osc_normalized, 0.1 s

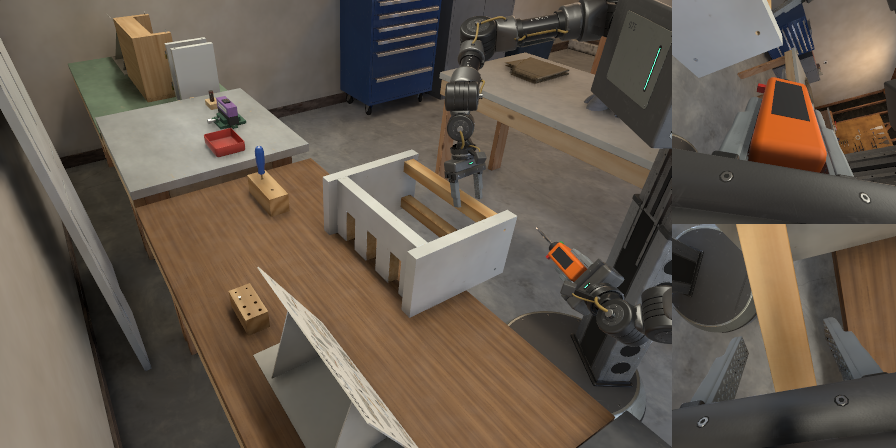R 466 5 188, -19 27 -94, 83 55 0, 72. L 296 311 217, 13 -98 -12, -54 -17 82, 42. Base. Camera 786 1167 937, 4 -81 -59, -100 -4 -1

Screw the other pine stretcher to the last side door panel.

[0.022, -0.058, 0.125, -0.002, -0.014, 0.014, -0.31, 0.017, 0.020, -0.008, 0.064, -0.116, -0.096, 0.42, 0.000, 0.000, 0.000]
